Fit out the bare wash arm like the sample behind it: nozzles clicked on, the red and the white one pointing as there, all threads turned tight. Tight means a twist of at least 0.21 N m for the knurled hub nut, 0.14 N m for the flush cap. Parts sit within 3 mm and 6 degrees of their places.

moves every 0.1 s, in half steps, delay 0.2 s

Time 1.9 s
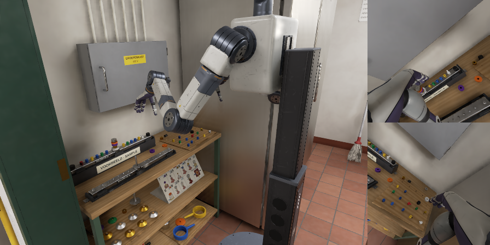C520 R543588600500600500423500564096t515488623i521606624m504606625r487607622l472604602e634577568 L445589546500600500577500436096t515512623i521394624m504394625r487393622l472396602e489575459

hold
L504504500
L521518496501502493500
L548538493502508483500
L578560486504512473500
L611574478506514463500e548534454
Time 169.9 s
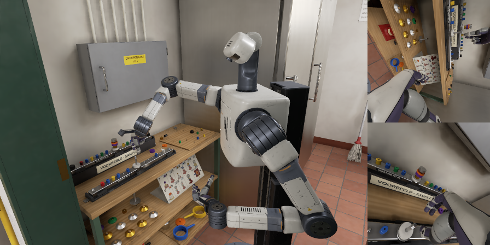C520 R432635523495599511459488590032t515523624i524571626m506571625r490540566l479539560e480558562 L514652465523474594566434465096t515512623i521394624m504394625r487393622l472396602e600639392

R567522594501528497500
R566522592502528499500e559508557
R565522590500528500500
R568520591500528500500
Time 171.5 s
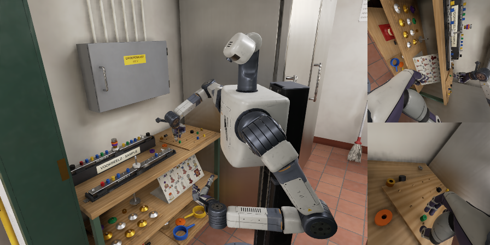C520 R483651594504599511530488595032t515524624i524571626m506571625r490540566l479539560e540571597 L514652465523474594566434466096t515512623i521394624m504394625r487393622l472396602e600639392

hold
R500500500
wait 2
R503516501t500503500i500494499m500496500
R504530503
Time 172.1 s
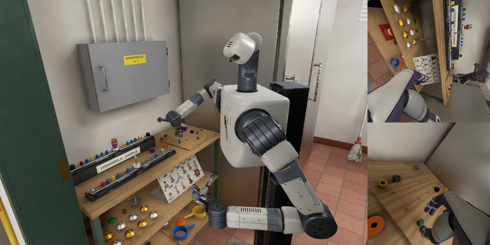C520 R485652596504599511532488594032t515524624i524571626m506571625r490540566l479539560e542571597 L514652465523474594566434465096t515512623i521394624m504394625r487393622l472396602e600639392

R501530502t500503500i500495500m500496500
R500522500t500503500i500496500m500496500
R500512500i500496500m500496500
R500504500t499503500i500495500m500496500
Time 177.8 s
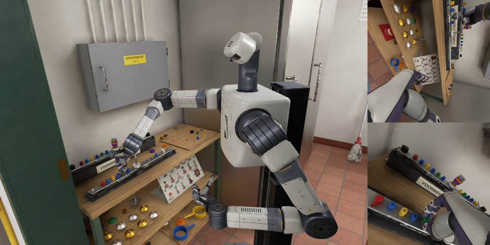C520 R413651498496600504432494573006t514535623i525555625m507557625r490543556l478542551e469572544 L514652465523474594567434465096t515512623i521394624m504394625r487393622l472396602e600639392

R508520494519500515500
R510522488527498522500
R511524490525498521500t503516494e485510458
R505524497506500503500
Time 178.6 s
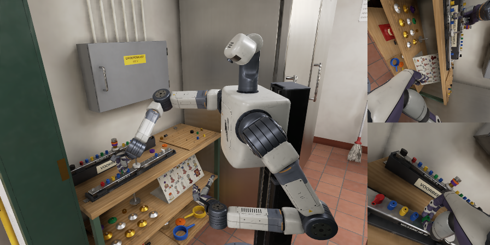C520 R413652497490599510432486572005t514537622i525555625m507559626r490543556l478542551e468572542 L514652465523474594567434465096t515512623i521394624m504394625r487393622l472396602e600640392

R506522495511500508500
R504514495t503517495i497491496m499489495
R502508499506500503500
R501504502
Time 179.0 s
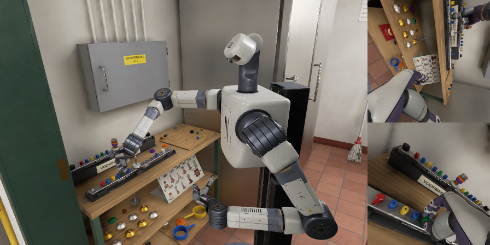C520 R413653497492599508432489572005t514536622i525555625m507559626r490543556l478542551e468572541 L514652465523474594567434465096t515512623i521394624m504394625r487393622l472396602e600640392

R499500503
hold
hold
hold
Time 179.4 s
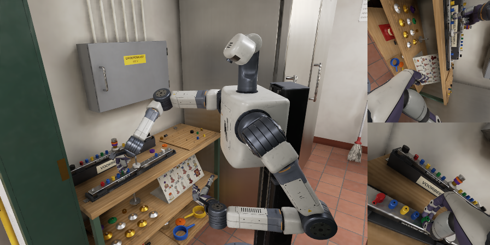C520 R413652497492599509432488572006t514536623i525555625m507558626r490543556l478542551e468572541 L514652465523474594566434465096t515512623i521394624m504394625r487393622l472396602e600640392

R500506500t504523491i496488496m498487494
R501510497t504525490
R502514499495500496500i496488495m499486494
R499518503491500491500i496486494
R499522503490500489500
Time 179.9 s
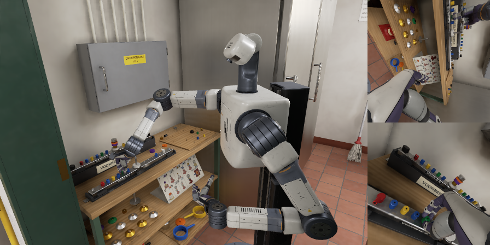C520 R413652497492599509432488572005t513537623i524556626m505559626r490543556l478542551e468572541 L514652465523474594567434465096t515512623i521394624m504394625r487393622l472396602e600640392

R499526503491500491500
R503526501502500499500
R508524498512500510500t505523490m499485493
R511524494519500515500
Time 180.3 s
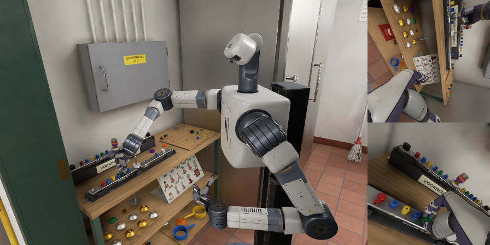C520 R413653497495600504432494573005t513536623i523555626m506558626r490543556l478542551e468572543 L514652465523474594567434465096t515512623i521394624m504394625r487393622l472396602e600640392

R509524495518500513500
R504524500504500500500
R502522504490500489500
R500516504489500488500
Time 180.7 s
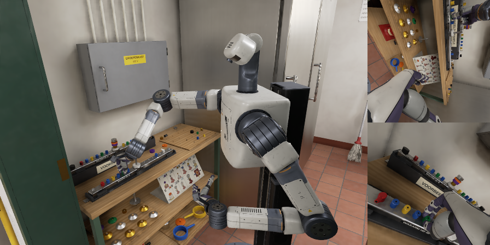C520 R413653496486598514433480571005t513538623i524556626m505559626r490543556l478542551e467573538 L514652465523474594567434465096t515512623i521394624m504394625r487393622l472396602e600640392

R500510504
R501506502
R501502502
R501502502
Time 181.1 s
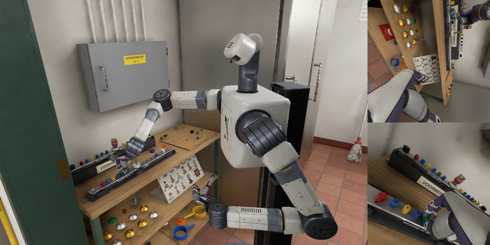C520 R413653496491599509432487572005t513537623i523556626m505558625r490543556l478542551e468572541 L514652465523474594567434465096t515512623i521394624m504394625r487393622l472396602e600640392

R501502502
hold
hold
R500502500t502512496i499493497m500493497
R500500500t501500500i500500501m500499500
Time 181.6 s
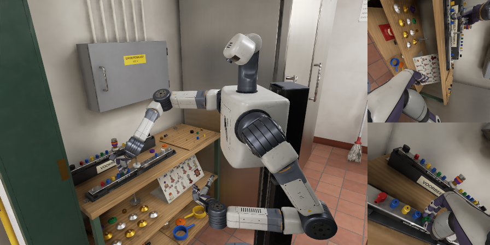C520 R413653496492599509432487572005t513536623i524556626m505558626r490543556l478542551e468572541 L514652465523474594566434465096t515512623i521394624m504394625r487393622l472396602e600640392

Rt500498500i500502500m500502500
Rt500496500i500504500m500504500
R499500498t500490500i501514499m500510499r500499502l500499501
R497494499t501487501i500516499m501513499r500497503l501497503
R498478501t501492501i499510499m501508500r500499505l500499504
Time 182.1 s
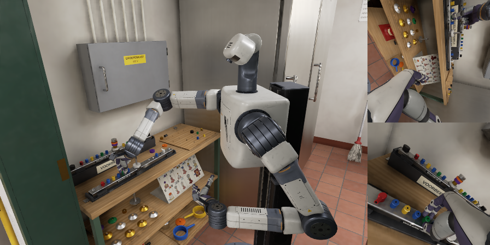C520 R413653496492599509432488572016t513531623i524562626m505563626r490543556l478542551e468572541 L514652465523474594566434465096t515512623i521394624m504394625r487393622l472396602e600640392

R502462504t501497501i499502500m501502500r500499503l500499503
R512458514500504500500t501500500r500500502l501499505
R528460528500510500500r500501504
R545452547500516500500r500500504l501500504
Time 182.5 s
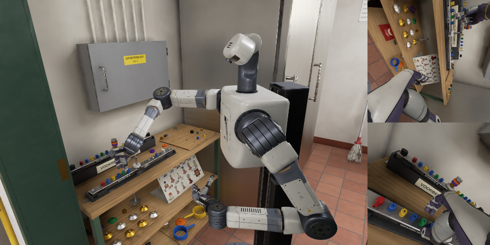C520 R414647497492599509433488573033t514523624i523571625m506571625r490541561l478539556e468569543 L514652465523474594566434465096t515512623i521394624m504394625r487393622l472396602e600640392

R556444559500520500500r500500502
R556454559500520500500r500500502
R552474556499520498500r500499501
R560496563499522498500
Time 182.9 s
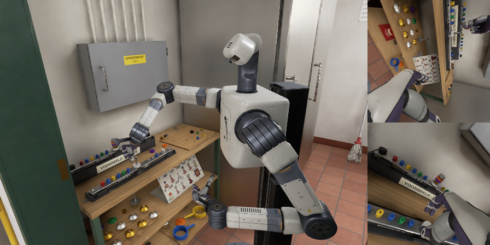C520 R424637508492599510442487581032t515523624i523571626m506571625r490541564l479539559e474563554 L514652465523474594566434465096t515512623i521394624m504394625r487393622l472396602e600640392

R568508575502526499500r500499501
R578512584502528499500
R579512583500528500500
R579512583499528498500
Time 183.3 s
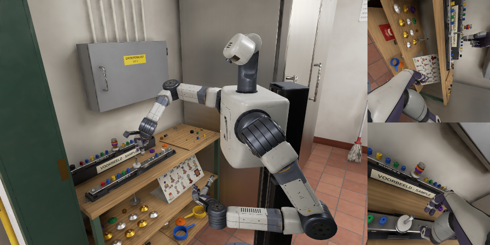C520 R438637523495599511457488590032t515523624i523571626m506571625r490540566l479539560e482564566 L514652465523474594566434465096t515512623i521394624m504394625r487393622l472396602e600640392

R578512584499528498500
R578512584502528499500e570506560
R579512583502528499500e574506556
R579512583500530500500e583508556
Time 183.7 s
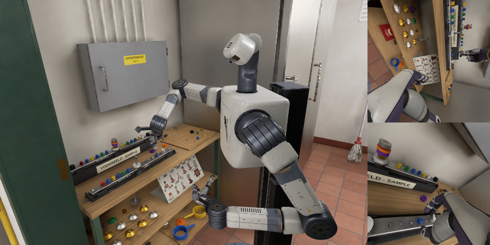C520 R454639540497599512476488596032t515523624i523571626m506571625r490540566l479539560e496566579 L514652465523474594566434465096t515512623i521394624m504394625r487393622l472396602e600640392

R578512584500530500500e590508552
R578512584502528499500
R579512583502528499500
R579512583500528500500
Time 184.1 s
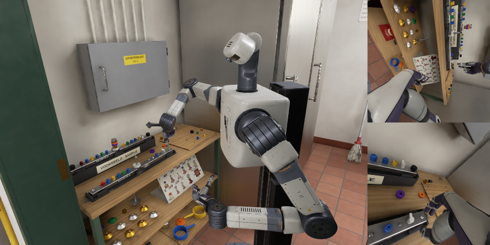C520 R471642558499599512496488599032t515523624i523571626m506571625r490540566l479539560e514567590 L514652465523475594566434466096t515512623i521394624m504394625r487393622l472396602e600639392

R580512584500528500500
R579512585500528500500
R578512584501528497500
R578510584502528499500
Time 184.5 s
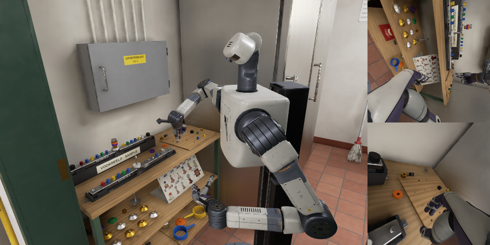C520 R487644575502599512516488598032t515523624i523571626m506571625r490540566l479539560e539570596 L514652465523475594566434465096t515512623i521394624m504394625r487393622l472396602e600639392

R579512583500528500500e603490498
R579512583500528500500e592484490
R579512585502530499500e586486487
R575512583500528500500e581492482
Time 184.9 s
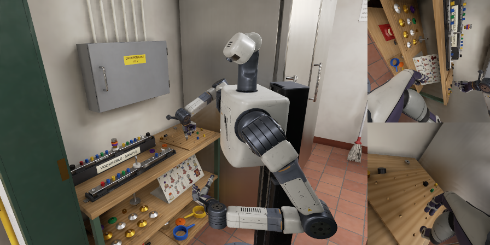C520 R504647593505599511536488593032t515523624i523571626m506571625r490540566l479539560e560569596 L514652465523474594566434465096t515512623i521394624m504394625r487393622l472396602e600639392

R577514582500528500500e573492480
R574514576502526499500e560494482
R568514570502524499500
R556512559500520500500
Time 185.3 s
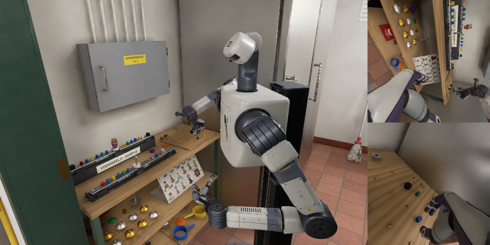C520 R521650611507599510555488582032t515523624i523571626m506571625r490540566l479539560e575568592 L514652465523474594566434466096t515512623i521394624m504394625r487393622l472396602e600639392

R542510546501516502500
R525506525
R509502509
hold
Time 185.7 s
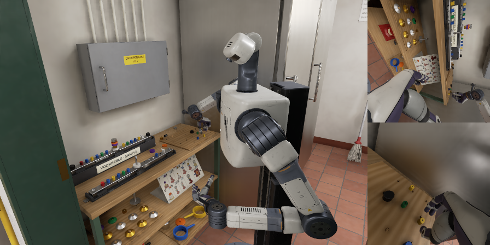C520 R529651619507599509563488577032t515523624i523571626m506571625r490540566l479539560e581566590 L514652465523474594566434466096t515512623i521394624m504394625r487393622l472396602e600639392

hold
R499518498t500504500i500494500m500495500
R501534497e486512507
R500532500t500504500i500494500m500495500
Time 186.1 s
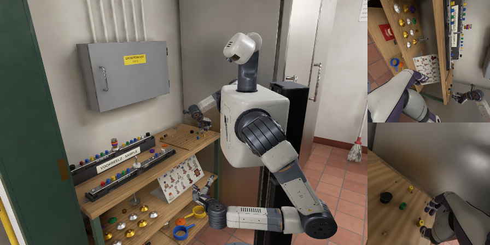C520 R529653619507599510563488577030t515524624i523569626m506570625r490540566l479539560e580566590 L514652465523474594566434465096t515512623i521394624m504394625r487393622l472396602e600639392

R500522500t500503500i500494500m500495500
Rt500503500i500494500m500495500
R502504499t500503500i500494500m500495500
R500502500t500504500i500494500m500495500
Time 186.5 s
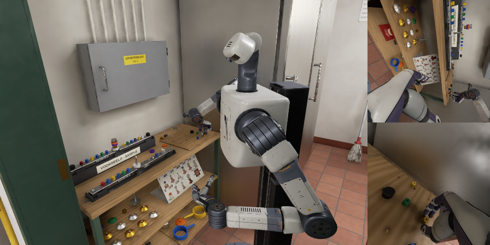C520 R529658619507599510562488577018t515529624i524561626m506563625r490540566l479539560e578568591 L514652465523474594566434466096t515512623i521394624m504394625r487393622l472396602e600639392

Rt500504500i500494500m500495500
Rt500504500i500493499m500495500
Rt500499500i500498499m500495500
Rt501504499i499496499m500498499
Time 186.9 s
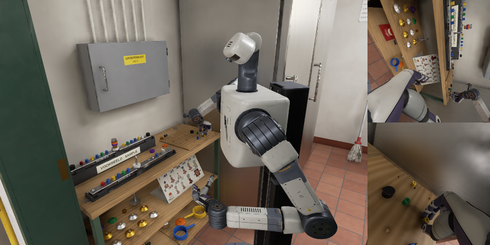C520 R529658619507599510563488577010t515531624i524555626m506557626r490540566l479539560e578568591 L514652465523474594566434465096t515512623i521394624m504394625r487393622l472396602e600639392

Rt501511497i499495498m500497498r500501498l500500498
Rt502515496i498493498m500497497r500500497
Rt501511497i499495498m500497498l501500497
Rt501511497i498493498m500495498r500500497
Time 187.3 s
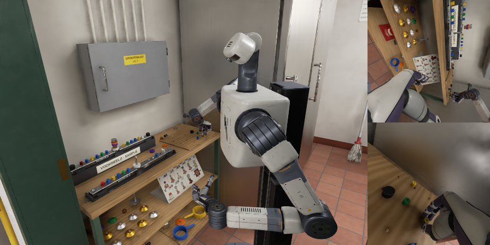C520 R529658619507599510562488577008t515532624i524554626m506556625r490541564l479539558e578568591 L514652465523474594566434465096t515512623i521394624m504394625r487393622l472396602e600639392

Rr500500497l501500497
Rt501511497
R500494500t501512497r499500497l500500498
R500482500i498492497l500500498
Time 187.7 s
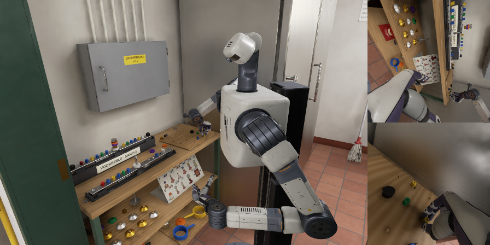C520 R529658619507599510562488577008t515532624i524554626m507556625r491540561l480539555e578568591 L514652465523474594566434465096t515512623i521394624m504394625r487393622l472396602e600639392

R495472496m499494497r500501497l500500498
R489468488500496500500t502513496l500501498
R471470470499486498500r500501498
R447472446499476498500t502514496r499501499l500501499e481504508
